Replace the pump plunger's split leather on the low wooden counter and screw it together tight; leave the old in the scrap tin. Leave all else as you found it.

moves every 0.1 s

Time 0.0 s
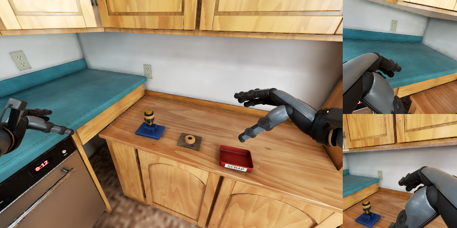C533 R543550326435563542520461590096t517487622i529606624m506607625r482607621e620583232 L412566339531563571586514450096t517513622i529394624m506393625r482393621e382571217

hold
R500498500 L500498500
R500493500e500493500 L500493500e500493500
R500486500e500486499 L500486500e500485499
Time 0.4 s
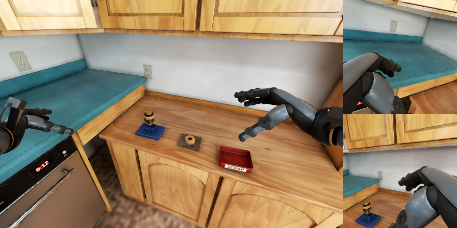C534 R543550326435563542520461590096t517487622i529606624m506607625r482607621e620583232 L412565339531563571586514450096t517513622i529394624m506393625r482393621e382571217

R500480500e500480500 L500480500e500480500
R500475499e500477502 L500475499e499479502
R500474500e501476503 L500474500e499478502
R500477500e500478501 L500477500e499479501
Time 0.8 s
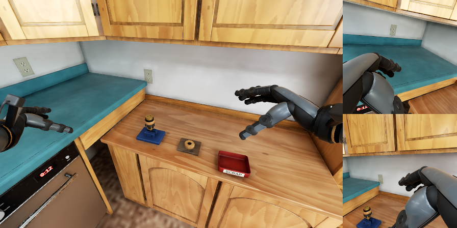C533 R543548326435563542520461590096t517487622i529606624m506607625r482607621e621583233 L412564339531563571586514450096t517513622i529394624m506393625r482393621e382571218

R500480500e500480500 L500480500e500480500
R500481500e500480500 L500480500e500480500
R500482500e500481499 L500482500e500481499
R500482500e500481499 L500482500e501481499
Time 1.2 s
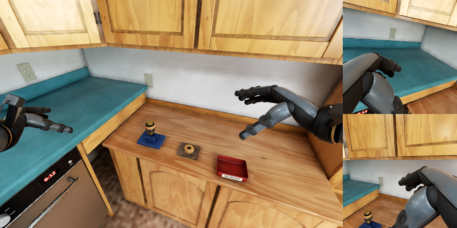C533 R543548326435564542520461590096t517487622i529606624m506607625r482607621e621581233 L412564339531563571586514450096t517513622i529394624m506393625r482393621e382570218

R500480500e500480500 L500480500e500480500
R500480500e500481500 L500480500e500480500
R500480500e500481500 L500481500e500480500
R500480500e500481500 L500481500e500481500
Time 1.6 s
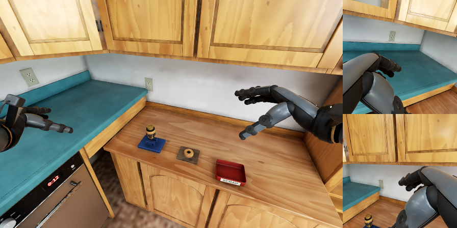C533 R543548326435563542520461590096t517487622i529606624m506607625r482607621e621583233 L412564339531563571586514450096t517513622i529394624m506393625r482393621e382571218

R500482500e500481499 L500482500e501481499
R500487500e499484496 L500486500e502481497
R500493500e499491497 L500493500
R500498499
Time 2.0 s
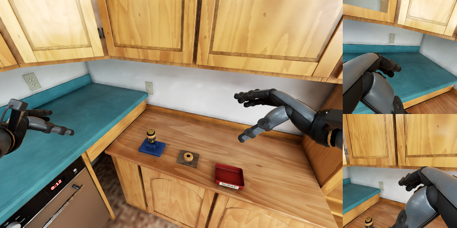C533 R543550326435563542520461590096t517487622i529606623m506607625r482607621e620583232 L412566339531563571586514450096t517513622i529394623m506393625r482393621e382571217

hold
hold
hold
hold
B505500498
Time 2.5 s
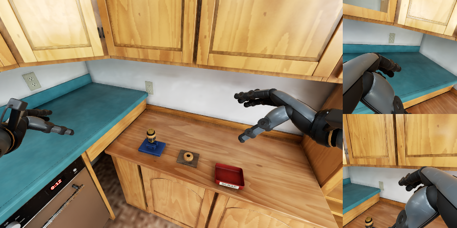C533 R543550326435563542520461590096t517487622i529606623m506607625r482607621e620583232 L412566339531563571586514450096t517513622i529394624m506393625r482393621e382571217

B517500494
B533500489
B546499484
B554499480
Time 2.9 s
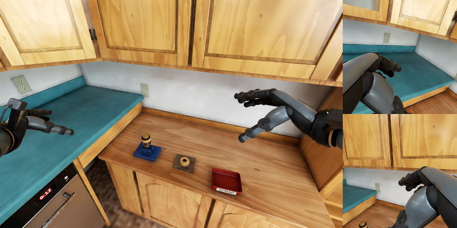C533 R543550326435563542520461590096t517487622i529606623m506607625r482607621e621583233 L412566340531563571586514450096t517513622i529394623m506393625r482393621e383571218

L503501504 B556499480
B554499482
L499498496 B547499484
B536499488
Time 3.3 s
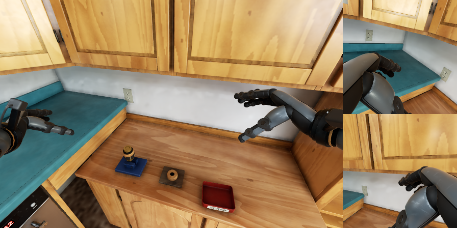C534 R543550326435563542520461590096t517487622i529606623m506607625r482607621e620583231 L412566339531563571586514450096t517513622i529394623m506393625r482393621e382571216

B521500494
hold
hold
hold
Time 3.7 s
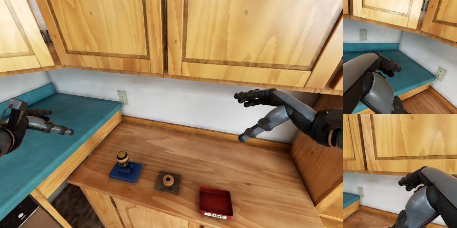C534 R543550326435563542520461590096t517487622i529606623m506607625r482607621e620583232 L412566339531563571586514450096t517513622i529394623m506393625r482393621e382571217

hold
hold
hold
hold
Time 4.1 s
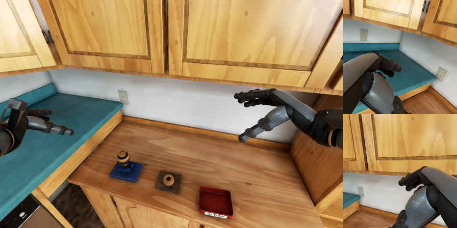C534 R543550326435564542520461590096t517487622i529606623m506607625r482607621e620583231 L412566339531563571586514450096t517513622i529394623m506393625r482393621e382571216

hold
hold
hold
hold
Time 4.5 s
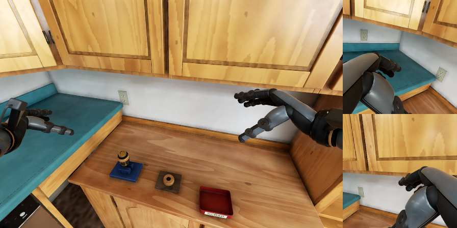C533 R543550326435563542520461590096t517487622i529606623m506607625r482607621e621583232 L412566339531563571586514450096t517513622i529394623m506393625r482393621e382571217

Lr500505501
Lr502527499
Lr505559479
Lr504559453
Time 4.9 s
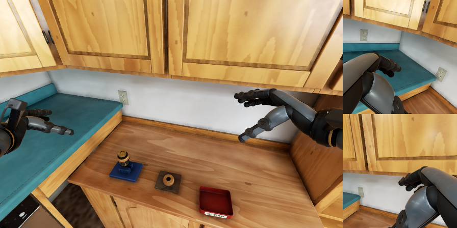C533 R543550326435563542520461590096t517487622i529606623m506607625r482607621e620583232 L412566339531563571586514450096t517513622i529394623m506393625r485424619e382571217

Lr502536449
hold
hold
Lr500500496
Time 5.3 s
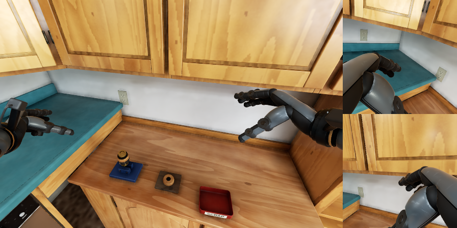C533 R543550326435563542520461590096t517487622i529606623m506607625r482607621e620583232 L412566339531563571586514450096t517513622i529394623m506393625r487460568e382571217

hold
L504500501501501497500
L512500503502503490500e500504501
L521499504504505482500e502506503
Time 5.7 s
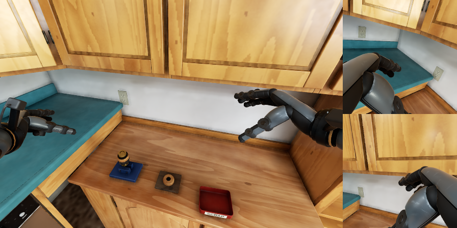C533 R543550326435563542520461590096t517487622i529606623m506607625r482607621e620583232 L414566340536560571585509449096t517513622i529394623m506393625r487460567e382571217

L529495505506506474500e502510503
L535490504507508466500e503514503
L539483504507509457500e503517504
L538474503507509448500e504519506
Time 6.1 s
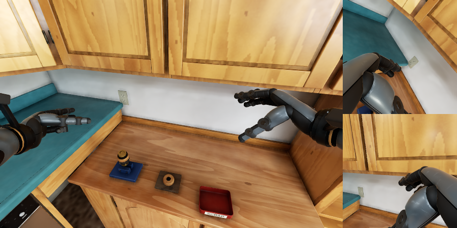C533 R543550326435563542520461590096t517487622i529606623m506607625r482607621e620583232 L428562342563533571578480440096t517513622i529394623m506393625r487460567e383577219

L533465502506509440500e505521507
L523457501505509432500e507525508
L507453501503509426500e510528510
L489455504500509420500e510528511
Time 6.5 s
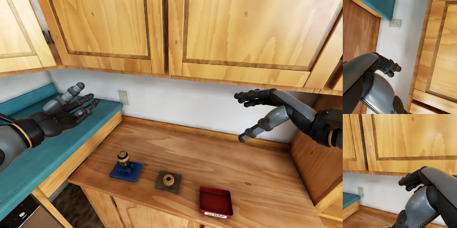C533 R543550326435563542520461590096t517487622i529606623m506607625r482607621e620583232 L440544342568460561525434429096t517513622i529394623m506393625r487460567e386587223

L470463509497509416500e511528513
L455480516494508414500
L447502523491507412500
L446526529488507412500
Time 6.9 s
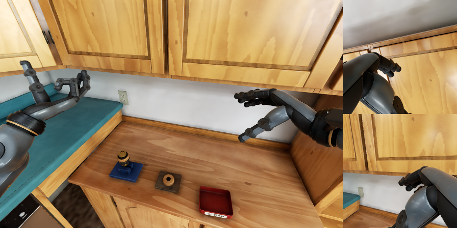C533 R543550326435563542520461590096t517487622i529606623m506607625r482607621e620583232 L420531349478425563430467437096t517513622i529394623m506393625r487460567e390598229

L453550533486506415500
L467570535483504418500
L486585533480502423500e516520518
L505592528478500430500e514516517
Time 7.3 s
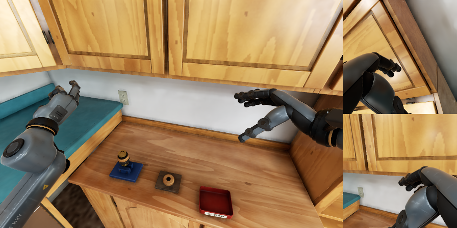C533 R543550326435564542520461590096t517487622i529606623m506607625r482607621e620583232 L404556362434493574430540441096t517513622i529394623m506393625r487460567e398609237

L521592520477499437500e514515516
L534585512476498445500e513513516
L541574504476497454500e511511515
L543563498478497463500e510509513
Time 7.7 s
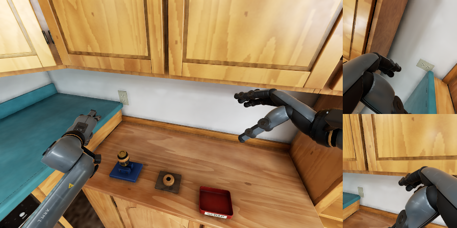C533 R543550326435563542520461590096t517487622i529606623m506607625r482607621e620583232 L418601369467574558486557419096t517513622i529394623m506393625r487460567e404615244

L540550494480498471500e508507510
L533537493484499478500e506504509
L524525494488499485500e504503507
L514514496493499492500e503502505
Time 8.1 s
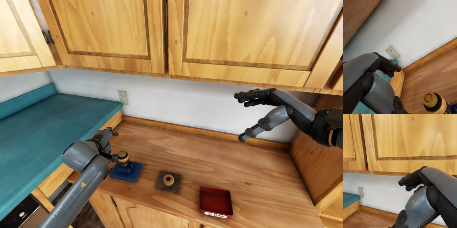C533 R543550326435563542520461590096t517487622i529606623m506607625r482607621e620583232 L432619366494592538504539408096t517513622i529394623m506393625r487460567e407617247

L506505498497500497500
hold
hold
hold
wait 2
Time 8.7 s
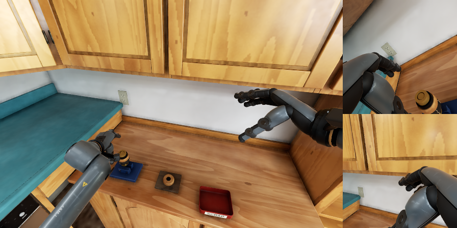C533 R543550326435563542520461590096t517487622i529606623m506607625r482607621e620583232 L435621365498594534506534406096t517513622i529394623m506393625r487460567e407618248

L500505506495500500500t500495501i500504501m500505500
L501511512491500500500
L501516518488499499500t500494502i500504501m500505500
L501519520485499499500t500494501i499506500m500505500
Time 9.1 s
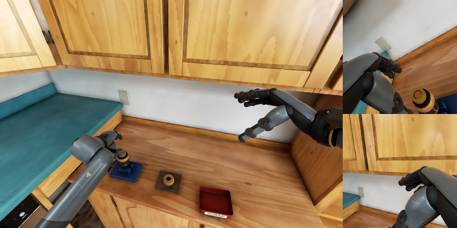C533 R543550326435563542520461590096t517487622i529606623m506607625r482607621e620583232 L435625370499597523507523403094t517508623i529398625m506398625r487460567e407617257

L501519521484500499500m500505500
L501519520485500499500i500505500m500505500
L501522514489500500500t500497500i500505500m500505500
L501524508494500500500t500496500i499505500m500505500
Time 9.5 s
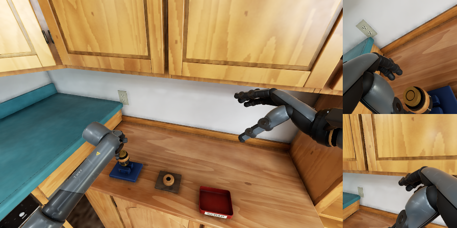C533 R543550326435563542520461590096t517487622i529606623m506607625r482607621e620583232 L436633376500600503507503400084t517504624i528404625m506403625r487460567e409615271

L501520503t500495500i500505500m500505500
L500513501t500496500i500505500m500505500
L500507500t500496500i500505500m500505500
Lt500496500i500505500m500505500
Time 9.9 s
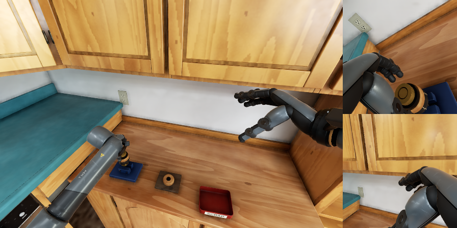C533 R543550326435563542520461590096t517487622i529606623m506607625r482607621e620583232 L436641378500600500507500400071t517498624i527412625m506410625r487460567e410616271

Lt500496500i500505500m500505500
Lt499496500i500505500m500505500
Lt499496500i500505500m500505500
Lt500496500i500505500m500505500
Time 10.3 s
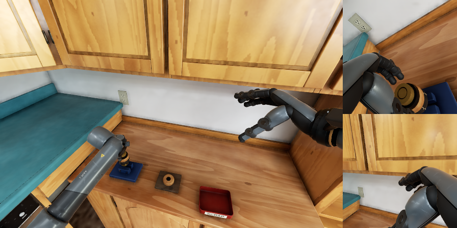C533 R543550326435563542520461590096t517487622i529606623m506607625r482607621e620583232 L436641378500600500507500400061t517494624i527417625m506416625r487460567e410616271

Lt500496500i500505500m500505500
Lt500496500i500505500m500505500
Lt500496500i500505500m500505500
Lt500496500i500505500m500505500
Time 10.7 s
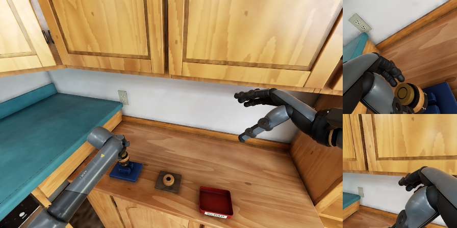C533 R543550326435563542520461590096t517487622i529606623m506607625r482607621e620583232 L436641378500600500507500400051t517489624i526423625m506422625r487460567e410616271

Lt500496500i500505500m500505500
Lt500496500i500505500m500505500
Lt500495500i500505500m500505500
Lt500495500i500505500m500505500
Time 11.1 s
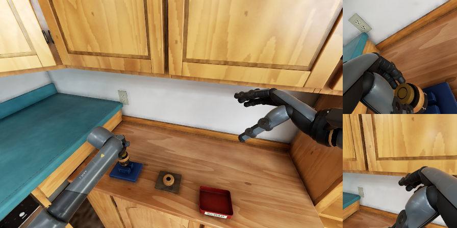C533 R543550326435563542520461590096t517487622i529606623m506607625r482607621e620583232 L436641378500600500507500400040t517485624i526429625m506428625r487460567e410616271

Lt500495500i500501500m500505500
Lt500495500i500499500m500505500
Lt500499500m500505500
Lt500498500i500502500m500501500
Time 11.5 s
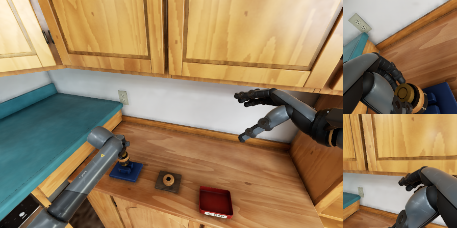C533 R543550326435563542520461590096t517487622i529606623m506607625r482607621e620583232 L436641378500600500507500400033t517481624i526430625m506433625r487460567e410616271

Lt500494499i500505499m500502499r500500499
Lt501490498i499506499m500504498r500500497
hold
Lt501490498i500506499m500505498r500500497
Lt500492499m500504499r500500497
Lr500500497
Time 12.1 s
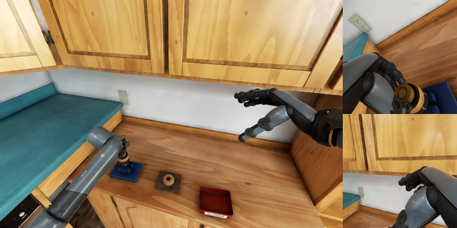C533 R543550326435563542520461590096t517487622i529606623m506607625r482607621e620583232 L436641378500600500507500400030t517479624i526431625m506434624r487460563e410616271

Lr500500497
Li500505499r500500497
L500500499500498500500
L500500499500489500500
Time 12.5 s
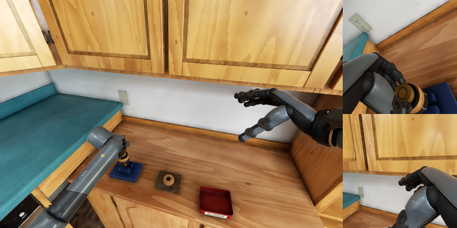C533 R543550326435563542520461590096t517487622i529606623m506607625r482607621e620583232 L436641378500600500509500400031t516479624i526431625m506434625r487460559e410616271

L500499499500478500500t501492499r500499499
L500499499499465500500t502491498m500505498r500499499
L500499500500456500500t502490498i500506499r500499499
L500499500500453500500t502489498i499507499m500506498r500499499e535505523
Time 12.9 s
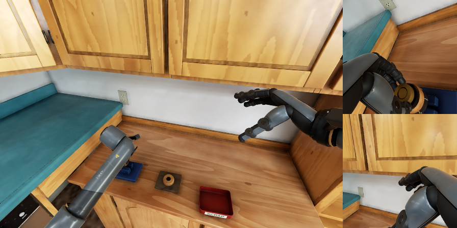C533 R543550326435563542520461590096t517487622i529606623m506607625r482607621e620583232 L436641377500600500554500416030t516479624i526431625m506434625r487459558e421620275

L500499500500453500500t501491499i500505499m500504499
L500499500500461501500t501497500i500501500m500501500
L500499500500473501500t501500500i500499500m500499500r500501501
L500499500500496500500t501501500i500498500m500498500
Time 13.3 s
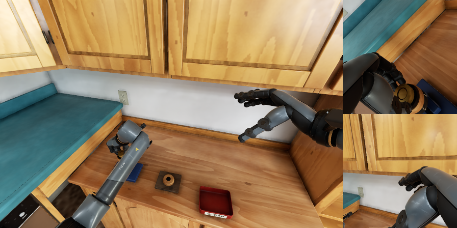C533 R543550326435563542520461590096t517487622i529606623m506607625r482607621e620583232 L436641377500600500591500458032t516481624i526431625m506433625r487458557e434620284

L500499500500520500500t501501500i500497500m500498500
L500500500500539500500t500502500i500497500m500497500e466500478
L500500500500550500500t500504500i500496500m500496500
L501500500500555500500
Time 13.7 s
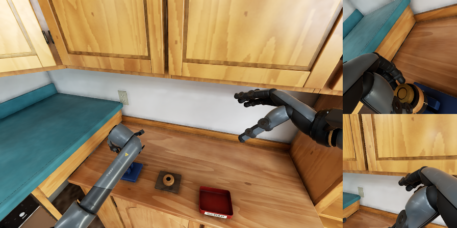C533 R543550326435563542520461590096t517487622i529606623m506607625r482607621e620583232 L436641377500600500560500420038t516483624i526427625m506430625r487459558e422620276

L501500499500556500500t500500499m500496500r500500503
L501500499500556500500t500497500r500501505
L501500499500556499500r500501506
L500500500500556499500r500500505
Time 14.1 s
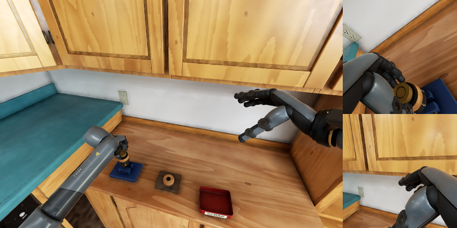C533 R543550326435563542520461590096t517487622i529606623m506607625r482607621e620583232 L437642377499600499480499402040t517482624i526425625m506426625r487460563e405612271

L499500500500555499500
L499499500500555499500e485473525
L500499500500555499500t500497500i500505500m500504500r500500501
L500499500500556499500t500494500i499506500m500501500r500500501
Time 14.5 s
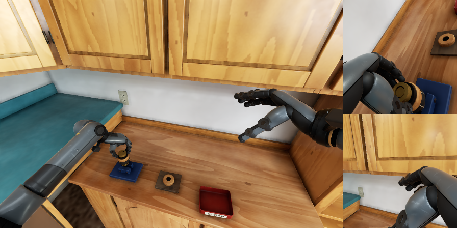C533 R543550326435563542520461590096t517487622i529606623m506607625r482607621e621583232 L437642377499600500420499439039t517481624i526425625m506426625r487460566e398601281

L499499500499554500500i500502500
L499499500499545500500t500495500
L499499500500532499500t500497499i500505499m500503499
L500499500500506499500t500493499i499507499m500505499r500500498
